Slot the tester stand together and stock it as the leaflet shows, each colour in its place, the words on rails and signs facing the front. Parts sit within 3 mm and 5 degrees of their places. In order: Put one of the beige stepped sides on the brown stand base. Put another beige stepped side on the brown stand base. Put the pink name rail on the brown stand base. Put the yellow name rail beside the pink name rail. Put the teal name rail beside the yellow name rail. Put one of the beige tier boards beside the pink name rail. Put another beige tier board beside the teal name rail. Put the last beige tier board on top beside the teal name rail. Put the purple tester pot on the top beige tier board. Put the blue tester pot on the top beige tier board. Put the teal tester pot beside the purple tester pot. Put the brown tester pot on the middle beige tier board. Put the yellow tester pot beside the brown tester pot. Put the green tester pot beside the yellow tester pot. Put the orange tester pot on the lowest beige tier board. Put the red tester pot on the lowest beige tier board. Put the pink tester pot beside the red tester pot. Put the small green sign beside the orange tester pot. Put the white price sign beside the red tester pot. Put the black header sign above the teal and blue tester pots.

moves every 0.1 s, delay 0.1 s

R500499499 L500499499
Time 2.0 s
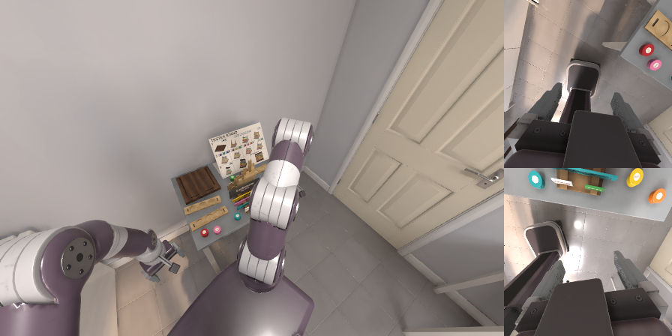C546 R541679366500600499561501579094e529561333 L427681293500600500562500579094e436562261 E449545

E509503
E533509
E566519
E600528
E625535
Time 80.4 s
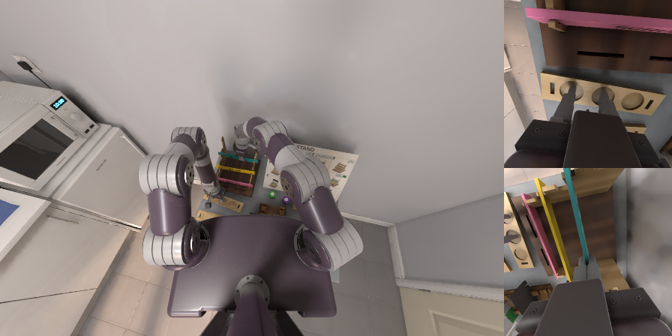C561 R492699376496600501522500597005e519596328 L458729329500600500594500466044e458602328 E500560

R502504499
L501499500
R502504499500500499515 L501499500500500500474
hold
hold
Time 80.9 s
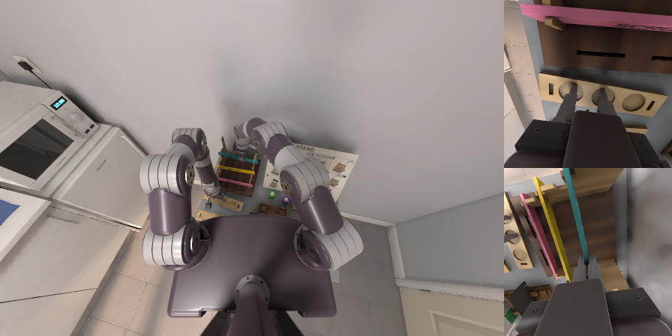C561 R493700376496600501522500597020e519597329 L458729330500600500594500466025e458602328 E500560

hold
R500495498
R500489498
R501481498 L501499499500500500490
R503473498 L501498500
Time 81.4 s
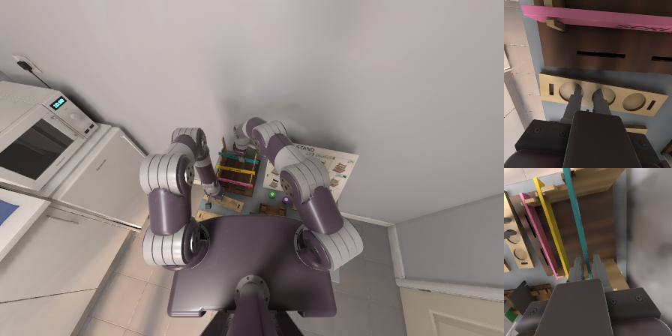C561 R492696376497600501522499597020e519594328 L458729329500600500594500466025e458602328 E500560

R510471494500503500500 L501494500
R522477487500509500500 L501489501
R534486479499515500524 L505481507501499500500
R543493474499518499500 L510472515500496501500
R548497471499519499500 L515465524500494501500
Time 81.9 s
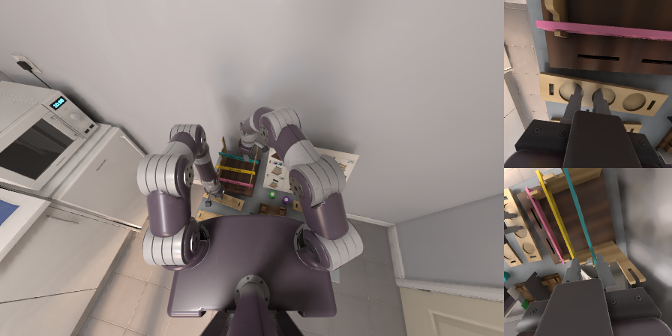C561 R507687367497600502543499591044e526579324 L461720334500600500595500470025e460595328 E500560

R549499470499519500500 L518462529500492500500
R549501470499519500500 L519464533500492500500
R548505470499519499500 L520472536500493500500
R548511471499520499500 L520483535500494500500
R546516472499520499500 L517495530500495500500
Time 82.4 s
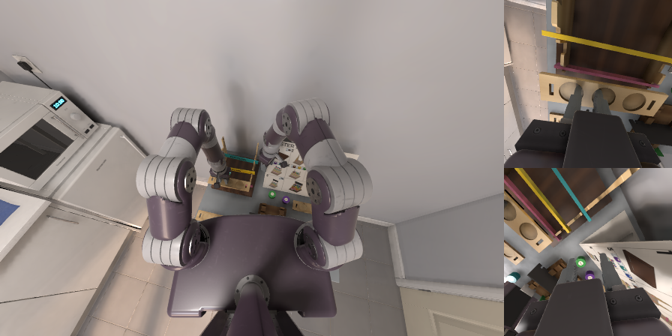C561 R529689354498600502568500573044e538570320 L470706350500600500598500481025e467583328 E500560

R546519472499519499500 L512503522
R546520472499519499500 L506507511
R545520471499519499500 L503506503501501500500
R545520471500520499500 L501503500
R545520471500520499500
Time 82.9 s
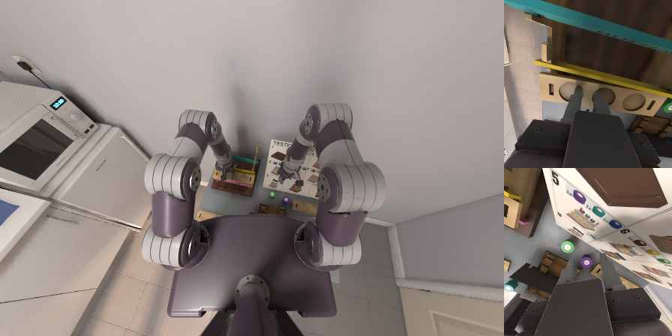C561 R555700339499600502591500542044e553574321 L473708356500600501598500482025e469587329 E500560

R545520471500519500500
R546520471499519500500
R546520472500519499500
R545520471500519499500
R545521470500520499500
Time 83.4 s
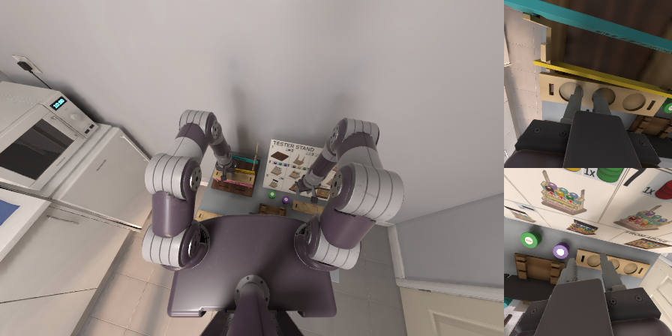C561 R576709327499600501599501513044e571583314 L473708356500600501598500482025e469587330 E500560

R544520471500520499500
R543520472499519499500
R538518474499516499500
R531516479500514499500
R520514485500510499500
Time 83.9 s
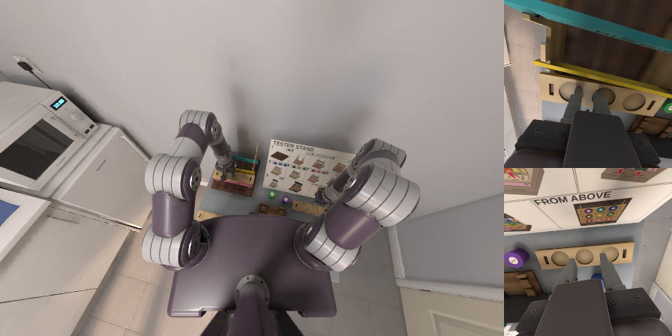C561 R596719315499600501598501482044e588592305 L473708356500600500598501482025e468587330 E500560

R510511491
R502508495
hold
R499500498500500499500
hold
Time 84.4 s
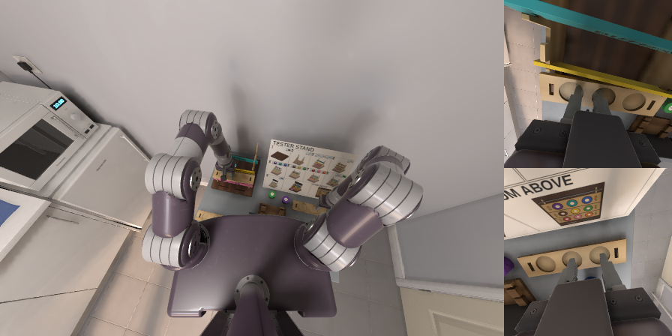C561 R599722313500600500598500478044e592596305 L473708356500600501598501482025e468587330 E500560

hold
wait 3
R498500500 L498499499
hold
hold
hold
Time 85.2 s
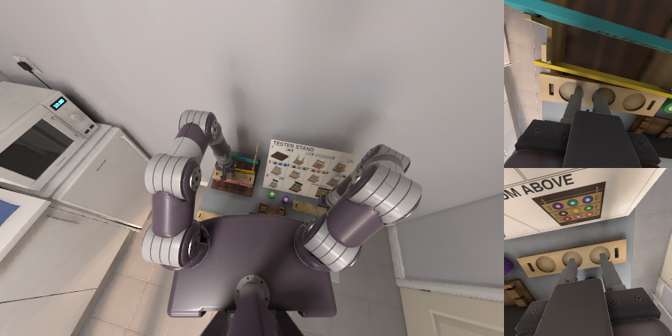C561 R599723313500600500598500478044e592596306 L473708356500600501598501482025e468587330 E500560

hold
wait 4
R493496502500498500478 L498493499
R486493506500495500500 L497486497
R475489513500490500500 L492482490
R465484519500485500500 L487483482
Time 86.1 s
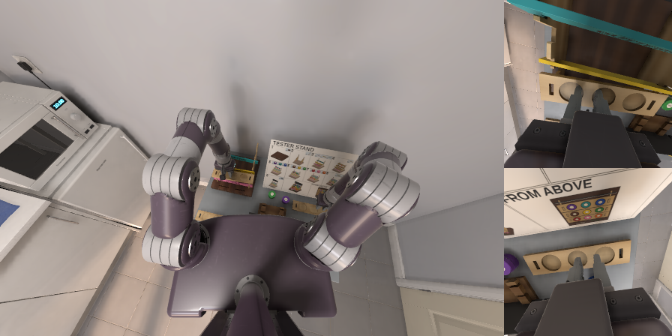C561 R591720317500600500599500488022e588593309 L470703354500600501598501482025e467582328 E500560

R457481525501482500500 L483490478
R453479527501481500500 L480498477
R452479528500480501500 L471504476
R452479529500479501500 L462506478
R452478529500479501500 L460506485
